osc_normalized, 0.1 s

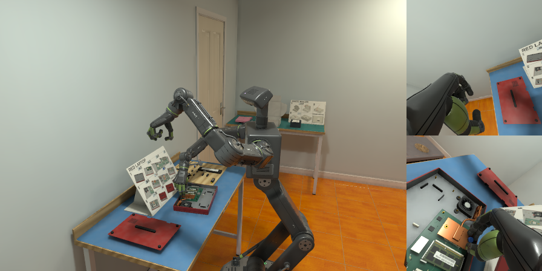R 466 -50 43, 0 0 -100, 13 99 0, 11, tips 15 32 125, 24 60 125, 7 58 126, -10 43 58, -22 41 53. L 482 358 504, -1 1 -100, -100 -9 1, 18, tips 17 -23 106, 17 -70 108, 6 -43 74, -10 -40 66, -22 -39 60. Base. Camera 176 1491 877, 10 -95 -29, -99 -11 0

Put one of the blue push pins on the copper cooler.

[0.000, 0.000, 0.000, 0.000, 0.000, 0.000, 0.69, 0.000, 0.000, 0.000, 0.000, 0.000, 0.000, 0.000, 0.000, 0.000, 0.000, -0.001, 0.014, -0.002, 0.000, 0.013, 0.000, 0.000, 0.000, 0.000, 0.000, 0.000, 0.61, 0.000, 0.000, 0.000, 0.000, 0.000, 0.000, 0.000, 0.000, 0.000, 0.000, 0.000, 0.000, 0.000, 0.000, 0.000, 0.000, 0.000, 0.000]
